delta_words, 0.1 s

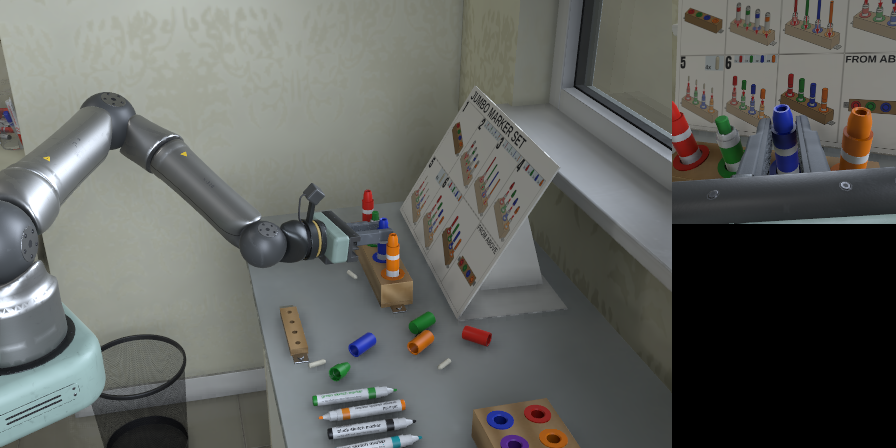R 64 662 1262, 89 14 44, 44 0 -90, 21. Base. Camera 763, -1 46 89, 100 2 0

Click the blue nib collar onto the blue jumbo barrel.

R down 5 tipnear 1 tipleft 1 close 21 B500500500
